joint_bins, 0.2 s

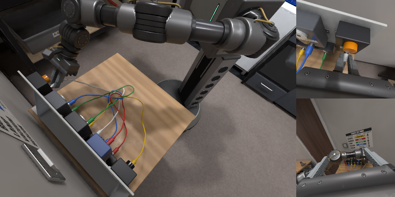R joints 115 40 -52 142 -61 -20 -23, 411 -43 544, 57 82 -7, 81 -58 -8, 110. L joints 100 -2 -122 45 -68 -10 -6, 780 189 139, 53 36 -77, 57 -82 0, 14. Torso joints 698. Base. Camera 592 605 699, -23 -45 -86, -96 24 14

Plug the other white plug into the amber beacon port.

128 128 128 128 128 128 128 255 128 128 128 127 128 128 127 75 128 128 128 128
